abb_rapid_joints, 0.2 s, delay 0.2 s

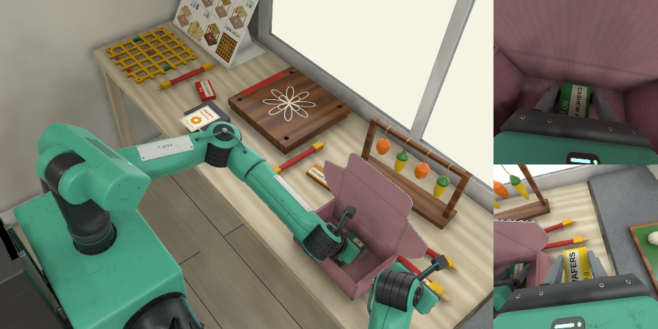R joints 31 50 -12 117 -137 87 28, 629 -395 878, 69 0 -72, 0 -100 0, 46. L joints 82 -6 -100 79 -142 81 95, 653 -175 761, 70 2 -71, 1 -100 -1, 69. Torso joints 478. Base. Camera -14 -567 1894, 40 53 -75, 80 -60 0
T_ROB_R: MoveAbsJ [30.7,50.0,-11.8,117.2,-136.7,87.1,27.7], vmax, fine, tool0;
T_ROB_R: g_MoveTo 46.4;
T_ROB_L: MoveAbsJ [81.9,-6.4,-99.7,78.7,-141.5,81.0,94.6], vmax, fine, tool0;
T_ROB_L: g_MoveTo 69.4;
Set_torso [478.3];
Set_base [0.0,0.0,0.0];

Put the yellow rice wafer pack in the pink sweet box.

T_ROB_R: MoveAbsJ [30.8,50.0,-11.9,117.3,-136.7,87.2,27.9], vmax, fine, tool0;
T_ROB_R: g_MoveTo 36.8;
T_ROB_L: MoveAbsJ [85.8,-4.7,-96.4,83.1,-138.1,83.8,92.0], vmax, fine, tool0;
Set_base [0.0,-0.1,0.0];
